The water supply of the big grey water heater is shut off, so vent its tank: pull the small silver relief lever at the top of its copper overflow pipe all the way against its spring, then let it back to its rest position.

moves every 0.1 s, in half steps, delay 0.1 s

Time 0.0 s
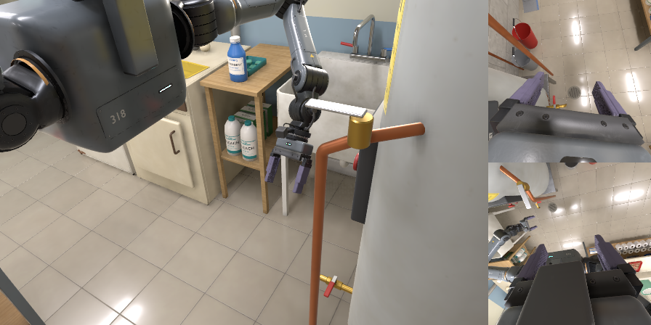C537 R485497350500600500445500416094e408477343 L515661435466579449433517572094e531562531

hold
B495499500
B484495500
B469490500
B456487500
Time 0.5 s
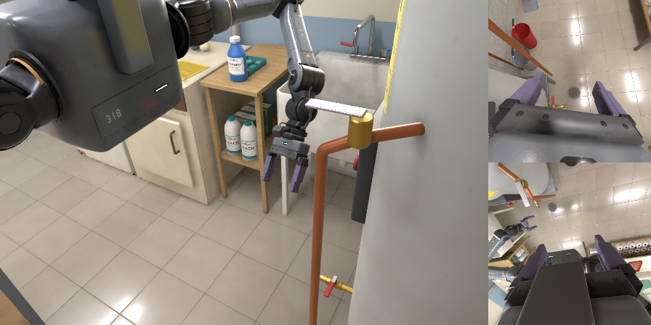C537 R480497351500600500445500416094e405477344 L511661436466579449433517572094e528562531

B449485501
B449485501
B455486500
B466490500
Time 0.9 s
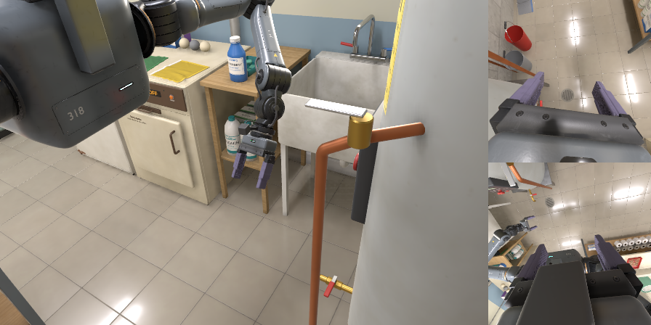C537 R459497358500600500446500416094e384477350 L488661443466579449432517572094e507562538

B481494500
hold
hold
hold
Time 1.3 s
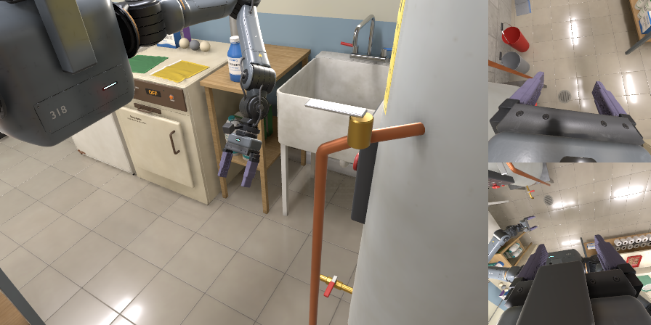C537 R452497360500600500445500416094e374477353 L481661444466579449432517572094e497562540

hold
hold
L510492490500496497500
L519482476502490496500e503502495
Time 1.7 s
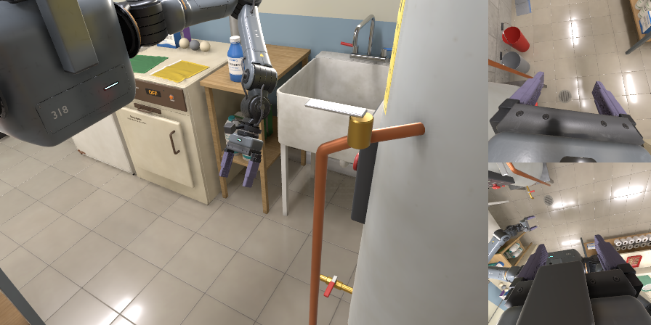C537 R452497360500600500445500416094e375477353 L482661444466579449432517571094e497562540

L533466455502482493500e508500491
L546452439502476490500
L554442430502472490500
L554438427501470489500
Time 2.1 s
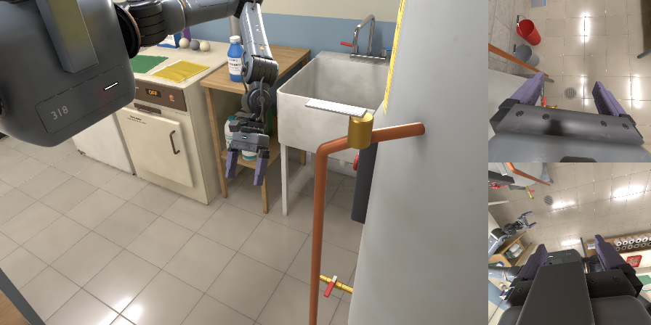C537 R452497360500600500445500416094e375477353 L490653434479582446423520561094e499561538

L553436429501468489500
L550432431500466490500
L547428431500464490500e531466446
L542428435498464491500
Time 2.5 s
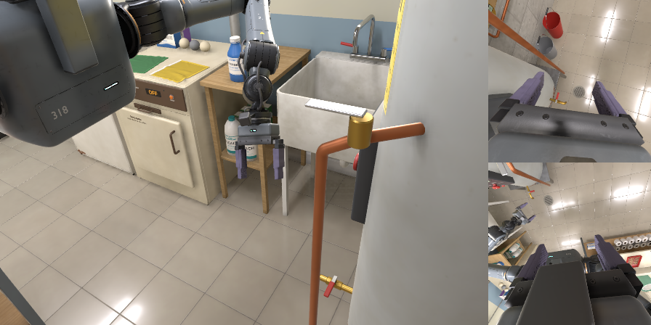C537 R452497360500600500445500416094e374477353 L501638418499583444412526540094e506557529

L540426439495464491500
L536426443495464491500
L533424445494464492500
L528422449492464494500e517446429
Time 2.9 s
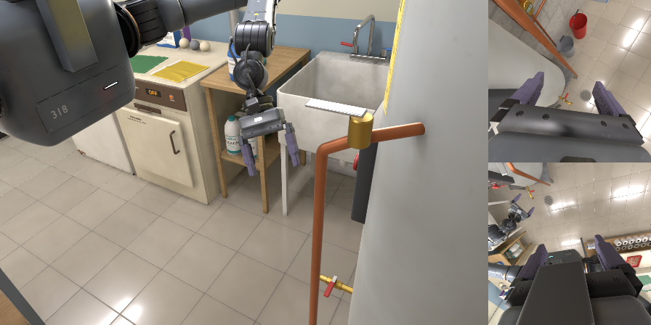C537 R452497360500600500445500416094e374476353 L510622405520580444407533515094e512549516

L522422454491464495500
L520424458491464495500
L514424463489464496500
L511424466487464497500e494438433
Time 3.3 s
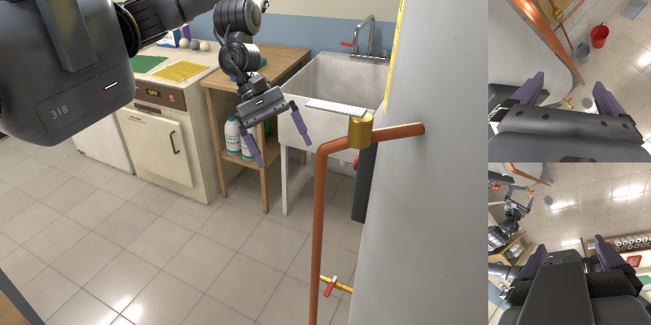C537 R452497360500600500445500416094e374476353 L514605395538575446408537487094e515537501

L509424470486466499500e483430434
L507424471485466497500e478428441
L503428475483466498500e469422446
L502430477482468500500e458414454
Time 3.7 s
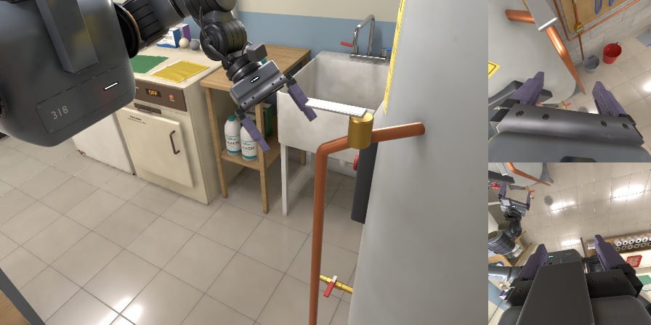C537 R452497360500600500445500416094e374477353 L516588388553569450416535460094e512523488

L502430480480470501500e448414465
L502434483478470502500e443420471
L503438485475470505500e447434476
L503442485475472505500e452446482
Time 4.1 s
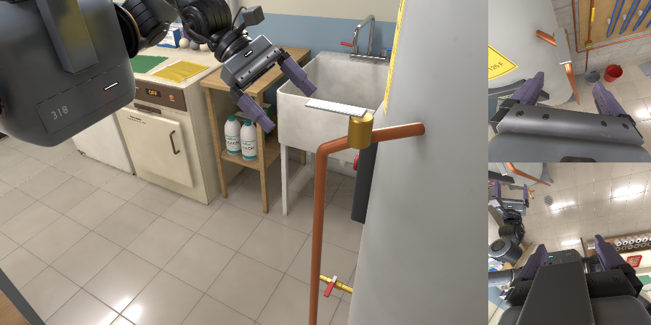C537 R452497360500600500445500416094e374477353 L517573384563561453427526436094e501505479

L507448484475474507500e459456487
L510454484476476509500e472472492
L513464484479482509500e488488494
L510476487484486508500e497498497
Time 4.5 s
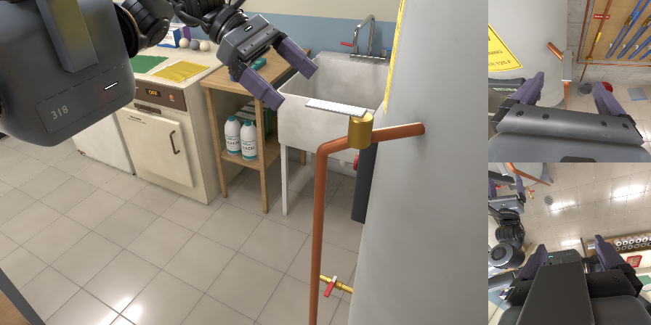C537 R452497360500600500445500416094e374477353 L518562380569557455440509420094e493495476

L508484491489490506500
L506492495494494505500
L505496496
L502500499
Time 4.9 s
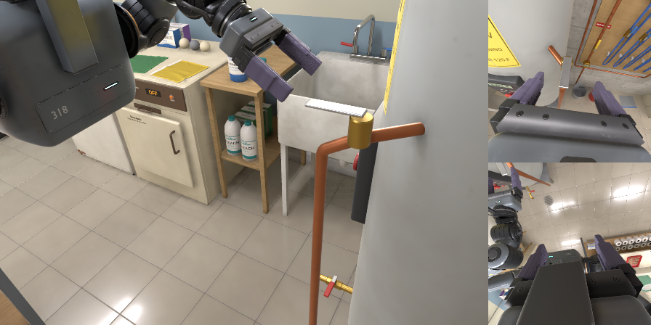C537 R452497360500600500445500416094e374477353 L520559379569557455445500416094e492495476

hold
hold
L507510499499500498460
L514524499500500500460
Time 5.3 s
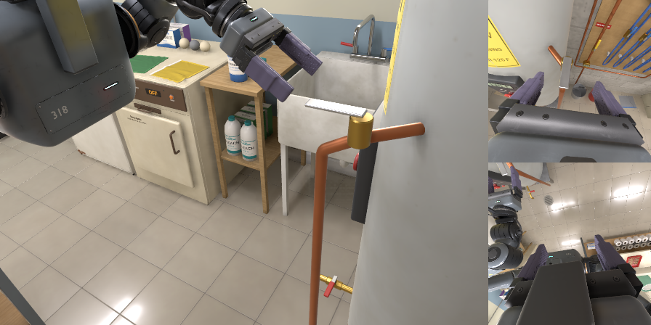C537 R452497360500600500445500416094e374477353 L520559379569556455445500416094e493495476

L523538497500500500460
L526546494
L525546493
L519536492500500500462
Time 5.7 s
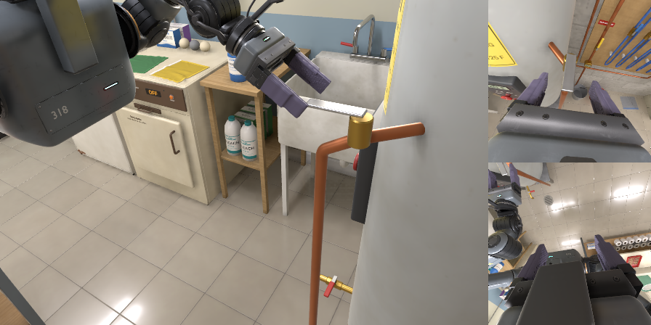C537 R452497360500600500445500416094e374477353 L525568378569556455445500416073e496500474

L512526493
L506516495500500500468
L503508497e499498498
hold
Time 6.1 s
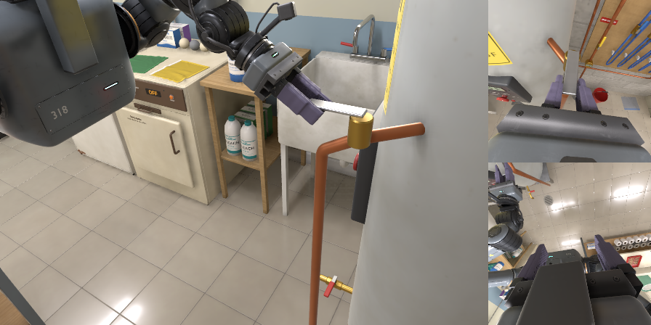C537 R452497360500600500445500416094e374477353 L528573376569556455446500416024e499503472

hold
L502498499501502502500
L502490499503502503500
L502478499505500506500
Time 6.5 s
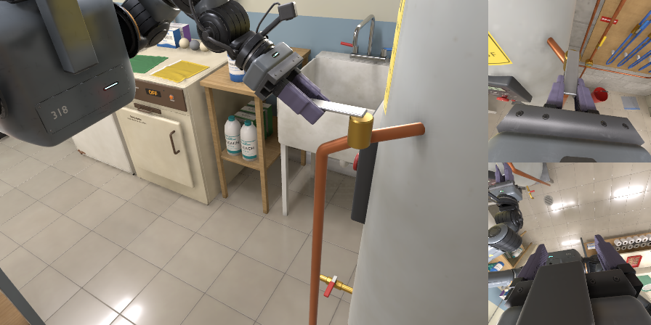C537 R452497360500600500445500416094e374477353 L528573376569557455445500416024e498502472

L505466496505500509500
L508460494505502509500
L514456491506502508500
L517458489505502509500
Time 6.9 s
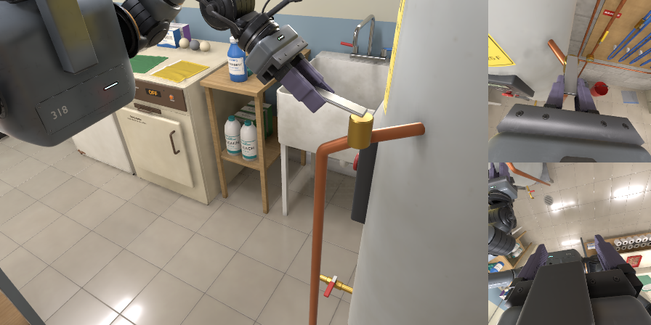C537 R452497360500600500445500416094e374477353 L528567376564565459445500416024e497501473

L520460486505502509500
L520468486505502506500
L518476488502502506500
L515482490501502504500
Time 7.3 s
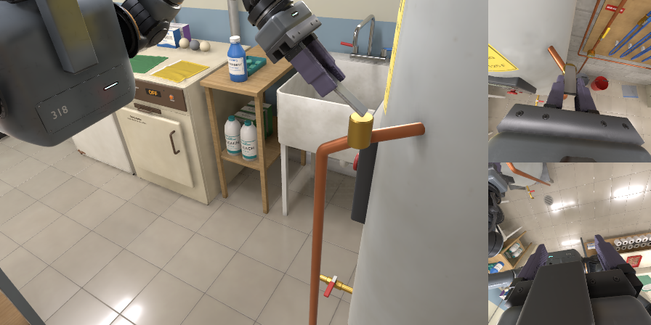C537 R452497360500600500445500416094e374477353 L531560374558572462445500416024e496500473

L514486491501500502500
L514488491501500502500
L511490491
L511492491500500500500
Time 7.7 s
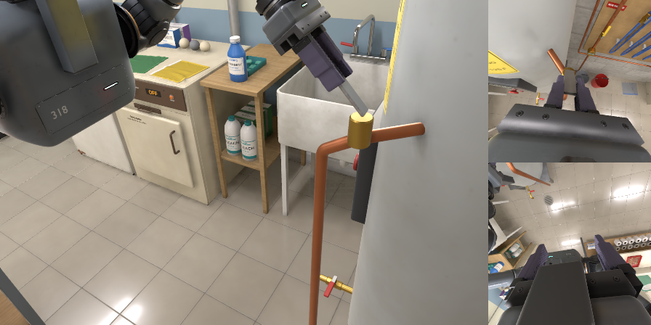C537 R452497360500600500445500416094e374477353 L534557373556574464445500416024e495499471

L509492492500500500500
L509492492500500500500
hold
hold
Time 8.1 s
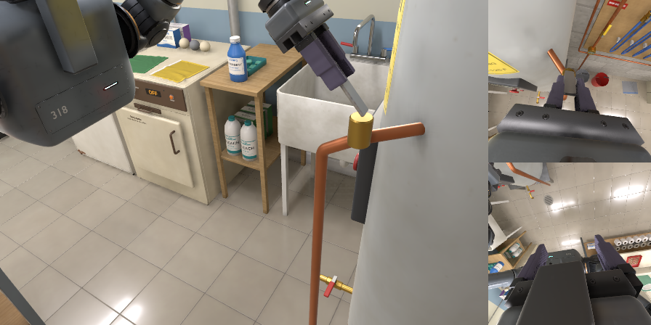C537 R451497360500600500445500416094e374477353 L534557372555576465446500416024e495499470

hold
L503496497496500495500
L498502501495500494500
L489512506494502492500e501496514
L482522510494502489500e501498517
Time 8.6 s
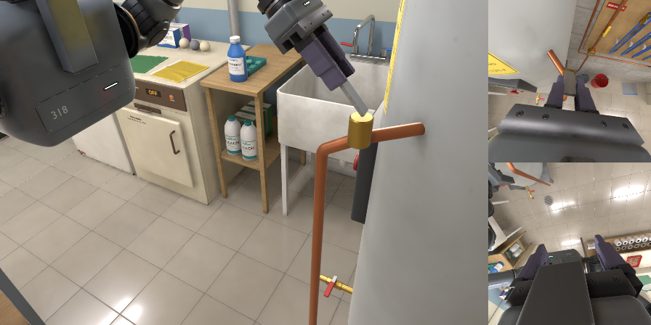C537 R452497360500600500445500416094e374477353 L534557372557574463446500416024e496499471

L477532513491500489500
L479540512491500489500
L482542510493502488500
L486542509491502489500
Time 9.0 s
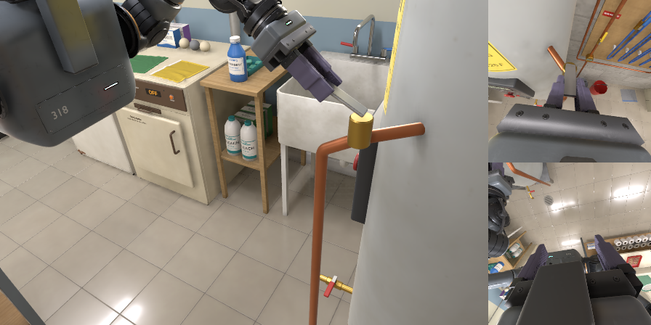C537 R452497360500600500445500416094e374477353 L530564375564565459446500416024e496500473

L491538505492502491500
L494532502495502494500
L496522501497502497500
L497516503500502500514
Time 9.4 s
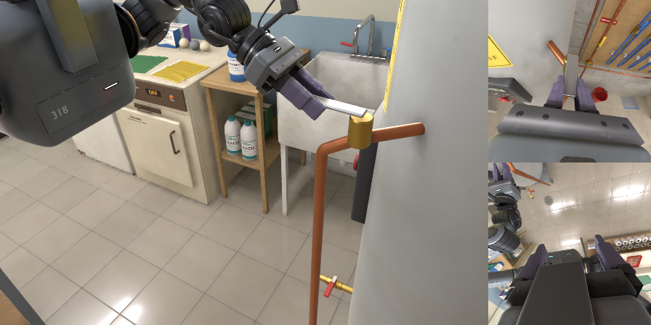C537 R452497360500600500445500416094e374477353 L528571376569556455446500416024e498502472

hold
L497506503
hold
hold
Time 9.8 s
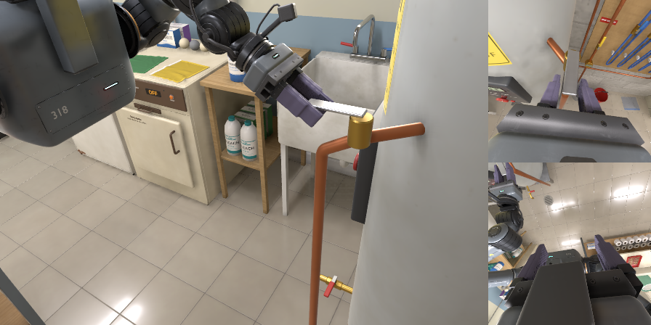C537 R452497360500600500445500416094e374477353 L528573376569556455445500416038e499503472

hold
hold
hold
L493490504500498500540
L482478512500498500540
